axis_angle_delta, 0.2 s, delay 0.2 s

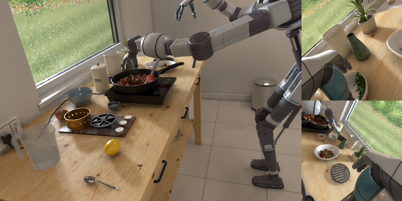R 682 -366 1214, 0 -1 -100, 82 58 -1, 119, tips 21 -14 152, 30 130 154, 6 130 155. L 975 202 937, 0 0 -100, -86 50 0, 112, tips 21 8 153, 30 -124 155, 6 -124 155. Base. Camera 302 1655 1461, 32 -84 -43, -95 -31 -10

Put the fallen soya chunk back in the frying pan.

right position: 0.0 0.0 0.1; thumb: 0.0 0.0 0.0; index: 0.0 0.0 0.0; middle: 0.0 0.0 0.0
left position: -1.5 1.4 6.1; rotation: 0.03 -0.03 1.00 1.6; gripper: 11.2; thumb: 0.0 0.1 0.0; index: 0.0 0.0 0.0; middle: 0.0 0.0 0.0
base: 0.0 0.0 0.0
